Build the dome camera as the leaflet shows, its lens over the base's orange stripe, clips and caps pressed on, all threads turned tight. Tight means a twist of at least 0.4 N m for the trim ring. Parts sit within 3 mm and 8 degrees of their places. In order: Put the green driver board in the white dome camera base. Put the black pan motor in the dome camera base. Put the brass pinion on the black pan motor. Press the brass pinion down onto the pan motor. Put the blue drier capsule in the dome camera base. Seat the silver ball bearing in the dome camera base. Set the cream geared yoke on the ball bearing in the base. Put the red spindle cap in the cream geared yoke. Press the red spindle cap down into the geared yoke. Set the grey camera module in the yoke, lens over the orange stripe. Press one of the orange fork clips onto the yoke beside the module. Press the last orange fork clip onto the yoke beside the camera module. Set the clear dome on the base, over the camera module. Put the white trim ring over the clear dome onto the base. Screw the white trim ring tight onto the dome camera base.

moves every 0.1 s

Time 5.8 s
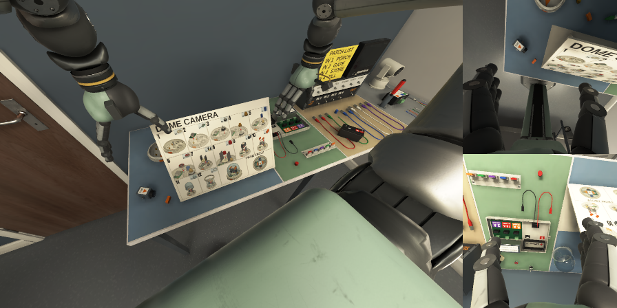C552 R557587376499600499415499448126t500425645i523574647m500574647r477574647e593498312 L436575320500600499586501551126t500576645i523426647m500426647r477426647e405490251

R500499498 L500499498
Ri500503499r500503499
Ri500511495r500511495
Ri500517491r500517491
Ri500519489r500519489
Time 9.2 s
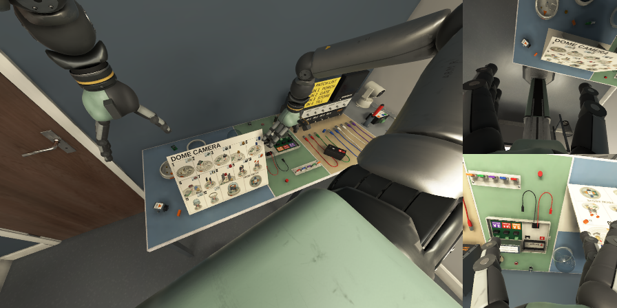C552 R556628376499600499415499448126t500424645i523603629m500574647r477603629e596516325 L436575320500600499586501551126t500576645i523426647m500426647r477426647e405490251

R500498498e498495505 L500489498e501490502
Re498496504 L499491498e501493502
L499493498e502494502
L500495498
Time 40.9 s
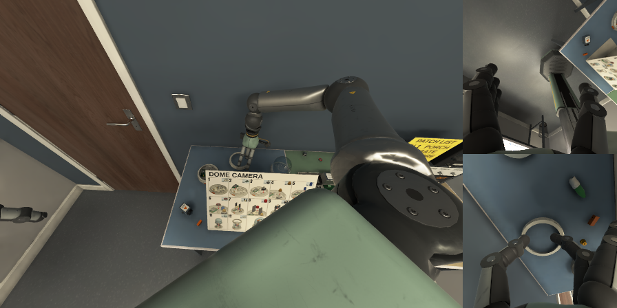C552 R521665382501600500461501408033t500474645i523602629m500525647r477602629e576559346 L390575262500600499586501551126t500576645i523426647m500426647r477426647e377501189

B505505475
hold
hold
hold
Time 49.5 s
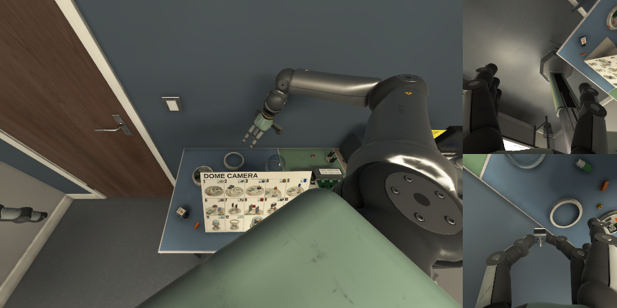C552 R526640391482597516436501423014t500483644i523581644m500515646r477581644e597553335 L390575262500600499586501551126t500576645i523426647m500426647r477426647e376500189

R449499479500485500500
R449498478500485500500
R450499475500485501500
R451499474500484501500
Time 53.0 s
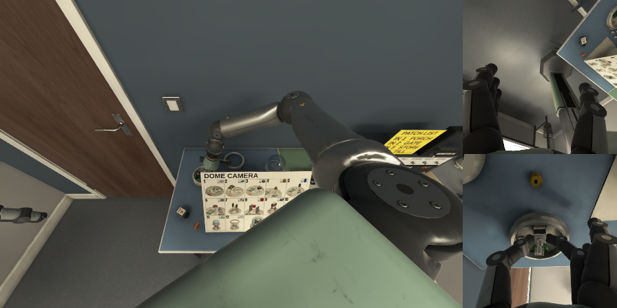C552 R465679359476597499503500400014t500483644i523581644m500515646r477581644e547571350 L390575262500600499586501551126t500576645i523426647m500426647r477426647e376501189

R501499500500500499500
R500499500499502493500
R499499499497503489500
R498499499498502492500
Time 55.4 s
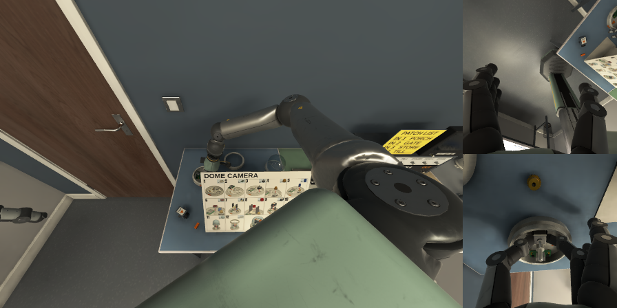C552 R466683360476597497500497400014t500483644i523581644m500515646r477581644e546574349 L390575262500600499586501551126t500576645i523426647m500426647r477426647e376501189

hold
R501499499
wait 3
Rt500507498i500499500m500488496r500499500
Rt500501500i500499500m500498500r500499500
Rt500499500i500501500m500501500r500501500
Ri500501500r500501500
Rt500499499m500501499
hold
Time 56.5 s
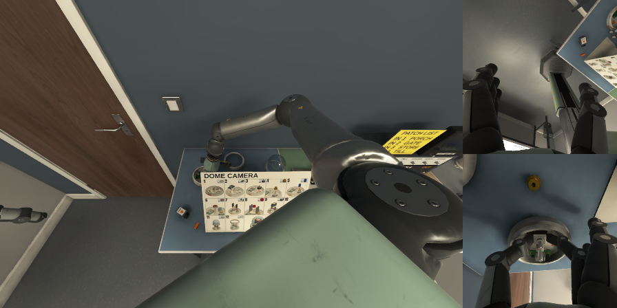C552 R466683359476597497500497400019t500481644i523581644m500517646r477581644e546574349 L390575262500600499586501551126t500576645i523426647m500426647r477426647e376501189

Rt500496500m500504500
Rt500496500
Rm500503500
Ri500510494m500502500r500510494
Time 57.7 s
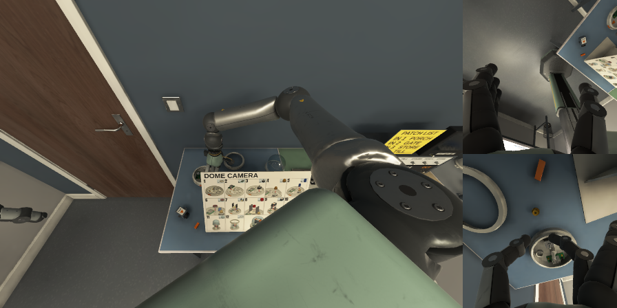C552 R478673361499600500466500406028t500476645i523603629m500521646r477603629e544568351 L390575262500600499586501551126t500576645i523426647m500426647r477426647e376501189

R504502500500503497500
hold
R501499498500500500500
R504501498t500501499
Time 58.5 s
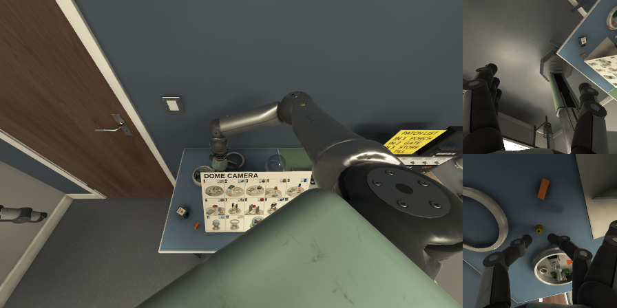C552 R483680360500600500465500406024t500478645i523602629m500520647r477602629e547572350 L390575262500600499586501551126t500576645i523426647m500426647r477426647e376501189

R505517498
R501511499
Rm500500501
hold
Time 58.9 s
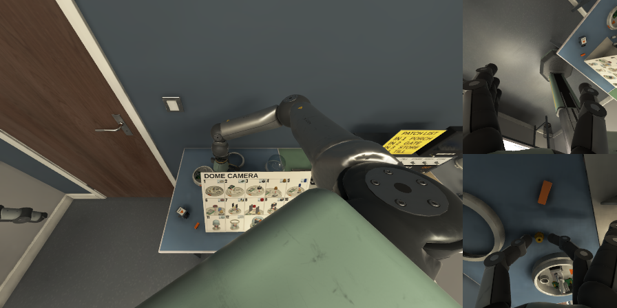C552 R485686359500600500465500406024t500478645i523602629m500520646r477602629e547574349 L390575262500600499586501551126t500576645i523426647m500426647r477426647e376501189

R501499499t500500499
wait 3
R500499499
hold
hold
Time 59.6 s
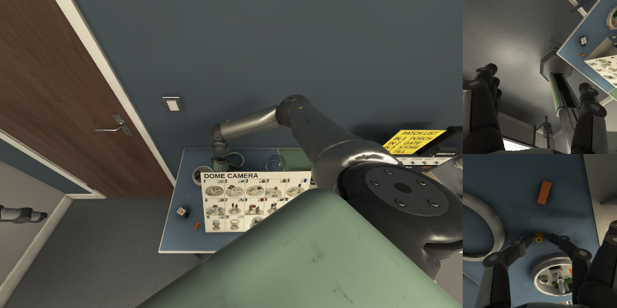C552 R484685359500600500465500406024t500478645i523602629m500520647r477602629e546574349 L390575262500600499586501551126t500576645i523426647m500426647r477426647e376501189

hold
R501500500t500502500m500496499
R500500500499500501500t500504500m500494499
R500500500m500494500
R501499500t500504500m500495500
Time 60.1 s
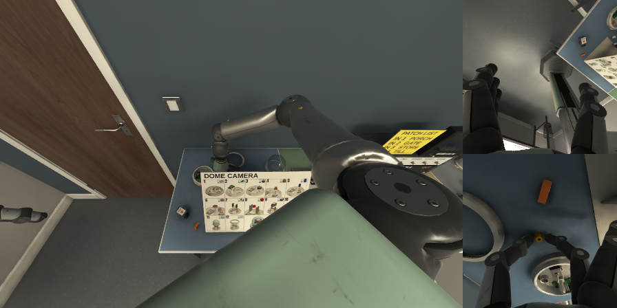C552 R484686360499600499465499406016t500481645i523602629m500515647r477602629e547574349 L390575262500600499586501551126t500576645i523426647m500426647r477426647e376501189

Rt500504500m500496500
Rt500504500m500495500
Rt500504500m500495500
Rt500504500m500495500
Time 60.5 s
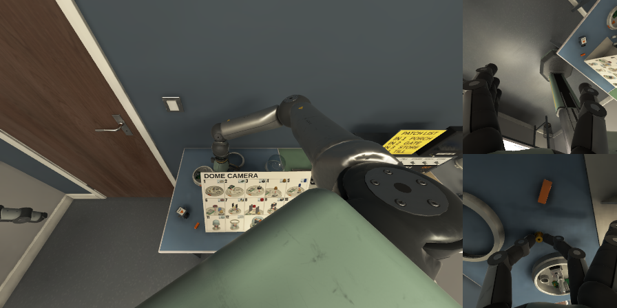C552 R484686360499600499465499406009t500485645i523602629m500511647r477602629e547574349 L390575262500600499586501551126t500576645i523426647m500426647r477426647e376501189

Rt500501499m500496498
Rt500504498i500498502m500492496r500498502
Rt500506497i500494505m500489494r500494505
Ri500494505m500490495r500493505
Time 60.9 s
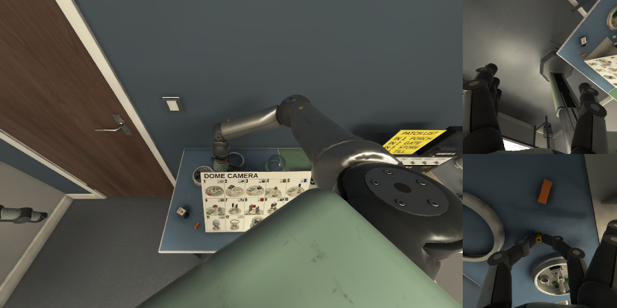C552 R484686360499600499465499406006t500485644i523599632m500509646r477599632e547574349 L390575262500600499586501551126t500576645i523426647m500426647r477426647e376501189

Rt500507498i500493505m500490496r500493505
Ri500494505r500494505
Ri500493505r500493504
R501497499i500493504r500493504
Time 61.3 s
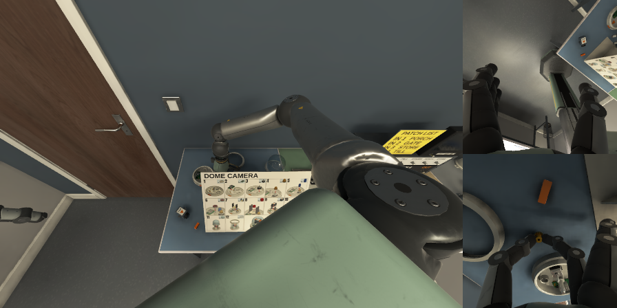C552 R484686359499600499465499406006t500486644i523592638m500510646r477591638e547574349 L390575262500600499586501551126t500576645i523426647m500426647r477426647e376501189

R500486499i500495503r500493504
R498474500r500493504
R491466499500501500500
R481465498500503500500r500493504
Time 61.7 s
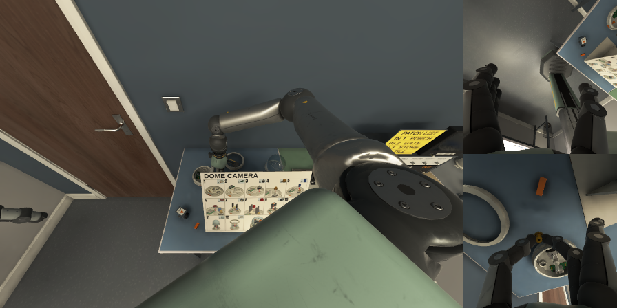C552 R481674359499600499464499407006t500486645i523584643m500510646r477583642e547569350 L390575262500600499586501551126t500576645i523426647m500426647r477426647e376501189

R469475498500503500500r500494503
R462487498500503500500
R467500498500503499500
R478508499
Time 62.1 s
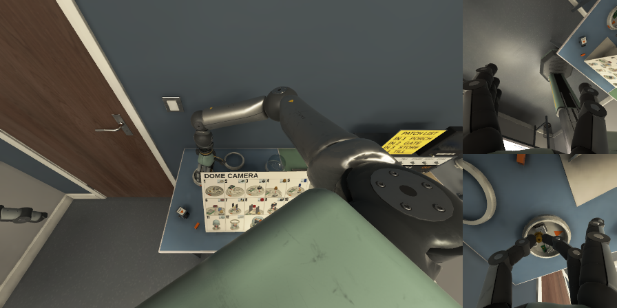C552 R467671359500600499459499409006t500486644i523584643m500510646r477578645e536568350 L390575262500600499586501551126t500576645i523426647m500426647r477426647e377501189

R490507499
hold
hold
R502499499500501501500
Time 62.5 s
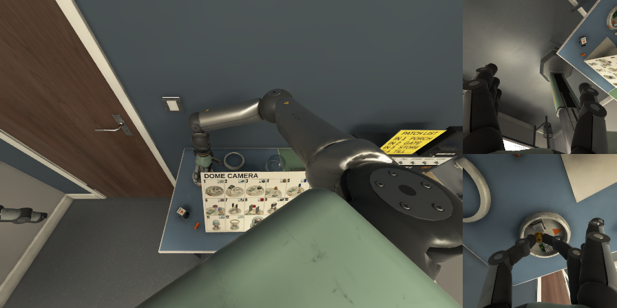C552 R466672359500600499459499409006t500486645i523584643m500510646r477578645e532569349 L390575262500600499586501551126t500576645i523426647m500426647r477426647e376501189

hold
hold
R500500500
R501502500500499500500
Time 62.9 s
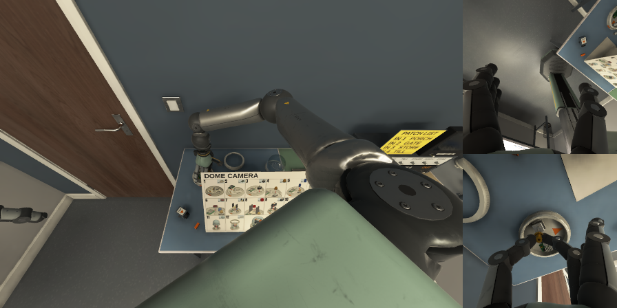C552 R465672359499600499459499409006t500486645i523584643m500510646r477578645e532570349 L390575262500600499586501551126t500576645i523426647m500426647r477426647e376501189

R501504500
R501505500500499500500
R501505500500499500500
R501504500500499500500e495500499
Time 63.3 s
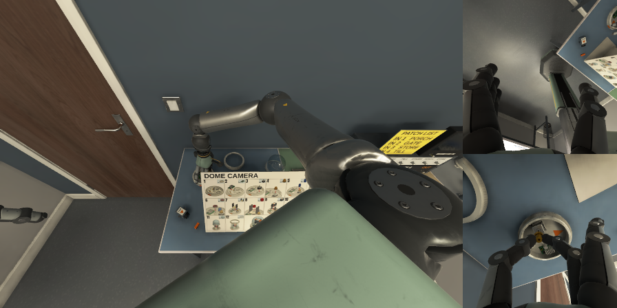C552 R465675359500600499460499408006t500486644i523584643m500510646r477578645e531571349 L390575262500600499586501551126t500576645i523426647m500426647r477426647e376501189

R501504500e493499500
R501504500e496502499
R501503499
R501503499
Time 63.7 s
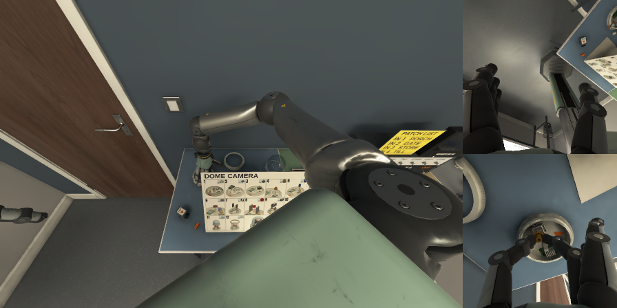C552 R465677359500600499461499408006t500486645i523584643m500510646r477578645e531571349 L390576262500600499586501551126t500576645i523426647m500426647r477426647e376501189

R501504499
R501504499
R501504499
R501503499
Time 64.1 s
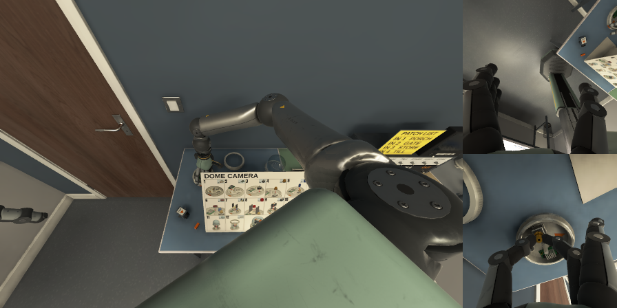C552 R465678359499600499461499408006t500486645i523584643m500510646r477578645e530572348 L390576262500600499586501551126t500576645i523426647m500426647r477426647e376501189

R501499499
hold
hold
hold
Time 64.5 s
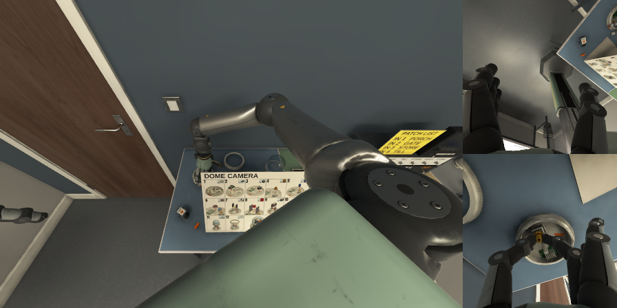C552 R465678359500600499461499408006t500486645i523584643m500510646r477578645e530572348 L390576262500600499586501551126t500576645i523426647m500426647r477426647e376501189

hold
hold
R502499500t500506498i500505497m500492497
R502498500t500502499i500502499m500497499
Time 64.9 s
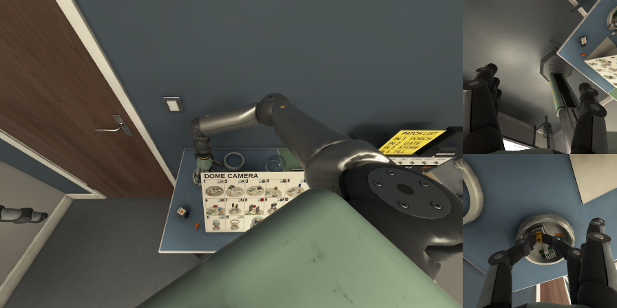C552 R465678359500600499461499408006t500486645i523585643m500510646r477578645e530572348 L390576262500600499586501551126t500576645i523426647m500426647r477426647e376501189

Rt500499500i500499500m500501500
R501497499i500498501
R502492499501500499500t500499500
R502487500t500499500i500498502m500500499
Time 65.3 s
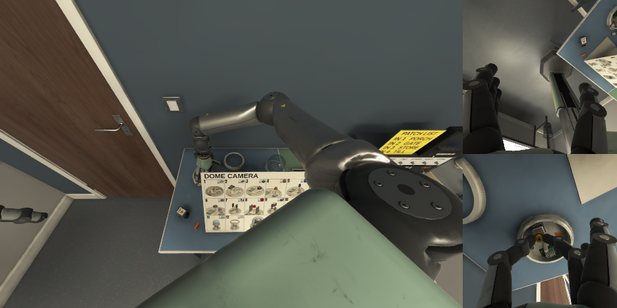C552 R466676359500600500461500408010t500484645i523584643m500512647r477578645e530571348 L390576262500600499586501551126t500576645i523426647m500426647r477426647e376501189

R502490500t500498500i500501499m500502500r500504498
Rt500498500i500503498m500503500
Ri500505497r500505497
Ri500513491r500512493
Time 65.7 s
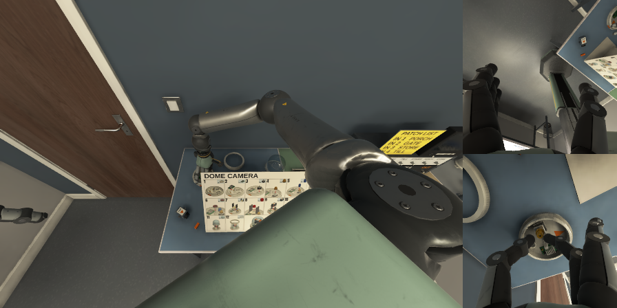C552 R466674359500600500461500408014t500483645i523584643m500514646r477582643e531570349 L390576262500600499586501551126t500576645i523426647m500426647r477426647e376501189

Rt500502500i500520485m500498500r500521486
R501500499t500505500m500495500
hold
R501501499t500505500m500495500
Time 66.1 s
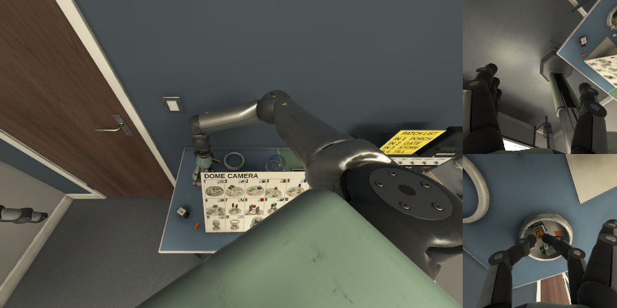C552 R466675359501600500461500408006t500486645i523599632m500510647r477602630e531570349 L390576262500600499586501551126t500576645i523426647m500426647r477426647e376501189

Rt500505500m500495500
Rt500505500m500495500
R501501500t500505500m500496500
R501502500t500505500m500497500
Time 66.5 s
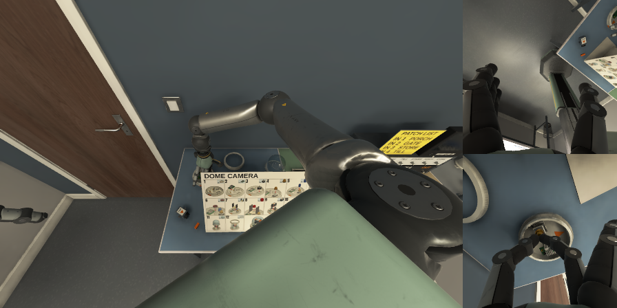C552 R466675359500600500461500408000t500491645i523600632m500506647r477602629e531571349 L390576262500600499586501551126t500576645i523426647m500426647r477426647e376501189

R501504499t500503499m500495498
R501506499t500504498i500499500m500493497r500497503
R502507500t500503498i500498502m500494498r500495504
R502508501t500510495m500485493
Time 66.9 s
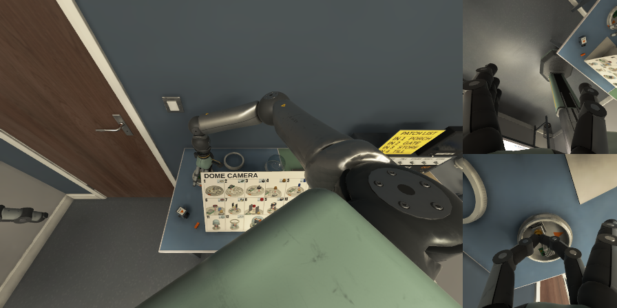C552 R465676360500600500461500408000t500491645i523597634m500504645r477599632e530571349 L390576262500600499586501551126t500576645i523426647m500426647r477426647e376501190

R502510501t500518491i500498501m500475486r500495504
R502510501501500500500i500497503m500474486r500494505
Rt500513494i500496503m500481491r500494505
Rt500510495i500499501m500484493
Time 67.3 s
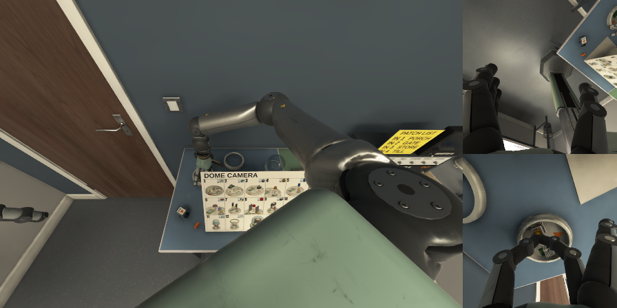C552 R465676360500600500461500408000t500492644i523593637m500504645r477593637e530572350 L390576262500600499586501551126t500576645i523426647m500426647r477426647e376501191

Rt500511495m500483493r500499500
R502508502t500509496m500486494r500501499
R502506502t500504498i500502498m500493497r500504497
R502503502t500493500i500504497m500507501r500509493
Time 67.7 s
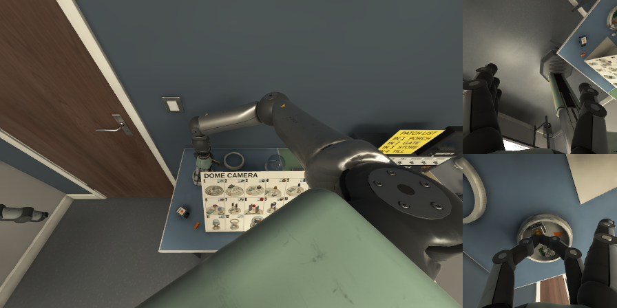C552 R465676360500600500461500408000t500492644i523593637m500504644r477592638e530571349 L390576262500600499586501551126t500576645i523426647m500426647r477426647e376501191

R502500501t500486501i500505496m500517502r500508494
R502497501t500486501m500518502r500504496
R501494499i500504497m500519503r500504497
R502491499t500494500i500504497m500508501r500505495
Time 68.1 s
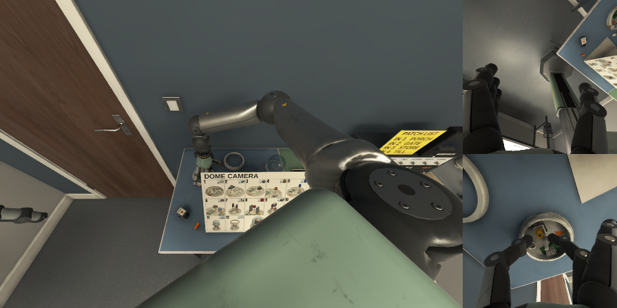C552 R466675359500600500461500408026t500479645i523597634m500522647r477598633e531571348 L390576262500600499586501551126t500576645i523426647m500426647r477426647e376501189

R509483502i500504497m500502500r500506495
R518477507i500504496
R530479514i500504496
R539484519m500499500
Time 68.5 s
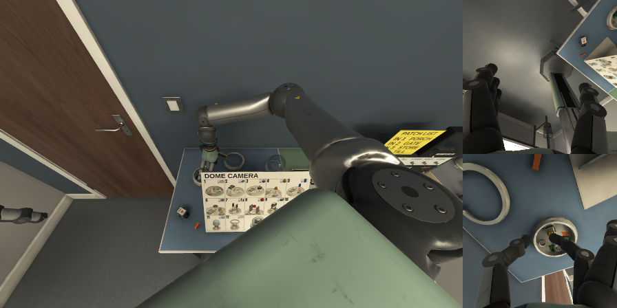C552 R475666364500600501461501408028t500477645i523601631m500523646r477603629e539566351 L390576262500600499586501551126t500576645i523426647m500426647r477426647e376501189

R544487520
R545487521499500500500e534488501
R544486521e533487499
R544486521e533490497
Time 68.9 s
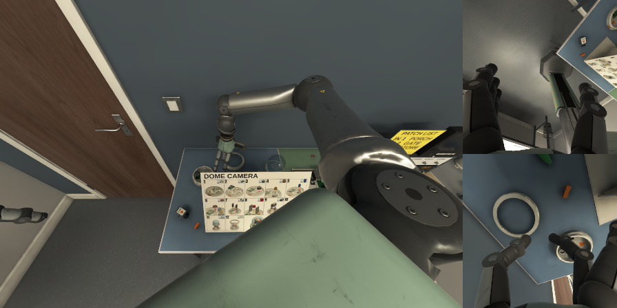C552 R494661374500600500461500408028t500477645i523602629m500522647r477603629e556561351 L390576262500600499586501551126t500576645i523426647m500426647r477426647e376501189

R544487520e532491495
R543487520e528491495
R543487520e525491495
R543488520
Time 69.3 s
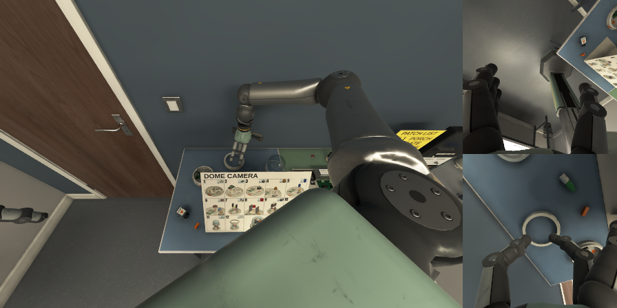C552 R513655383500600500461500408028t500477645i523602629m500522647r477603629e570557348 L390576262500600499586501551126t500576645i523426647m500426647r477426647e376501189

R537489517
R529491513
R516494507
hold
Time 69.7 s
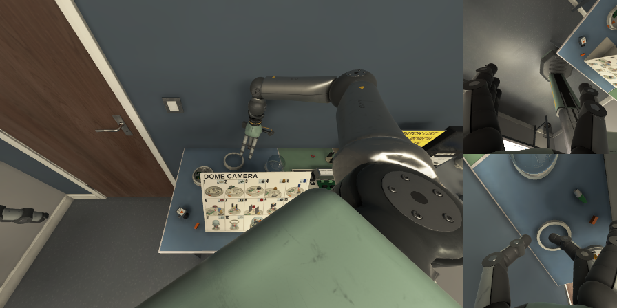C552 R523653388500600500461500408028t500477645i523602629m500522647r477603629e577555346 L390576262500600499586501551126t500576645i523426647m500426647r477426647e375501189

hold
hold
hold
hold
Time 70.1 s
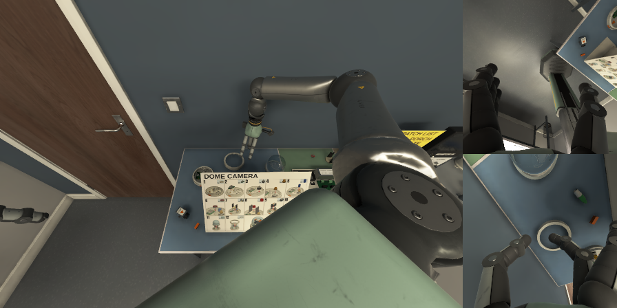C552 R523653388500600500461500408028t500477645i523602629m500522647r477603629e577555346 L390576262500600499586501551126t500576645i523426647m500426647r477426647e376501189

B498498497
B493493486
B485487472
B478480458
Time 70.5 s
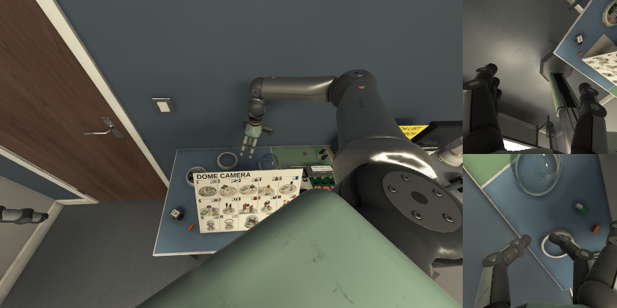C552 R524653388501600500461501408028t500477645i523602629m500522647r477603629e580555345 L391577261500600499586500551126t500576645i523426647m500426647r477426647e378501189

B471475447
B466471438
B463468432
B461467429
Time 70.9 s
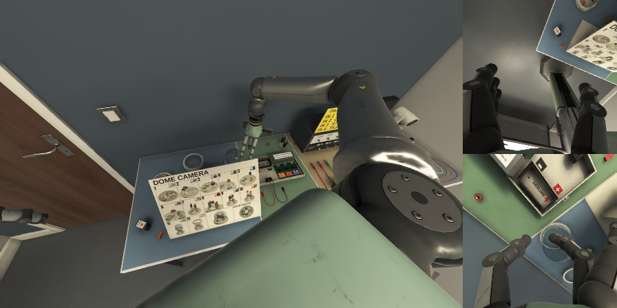C552 R523653388500600500461500408028t500477645i523602629m500522647r477603629e571555348 L390576261500600499586501551126t500576645i523426647m500426647r477426647e373501185

B461468429
B464470433
B468473440
B473477449
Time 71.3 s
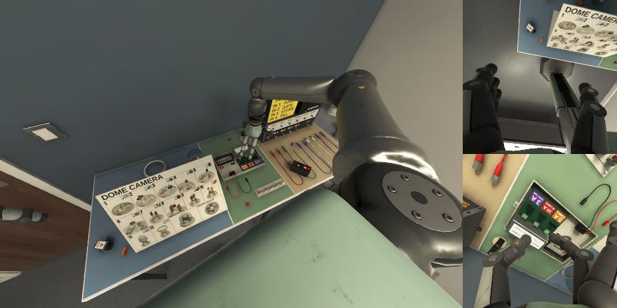C552 R522653388500600500461500408028t500477645i523602629m500522647r477603629e572555348 L390576262499600499586501551126t500576645i523426647m500426647r477426647e373501187

B479482461
B487488474
B495494488
B506495491
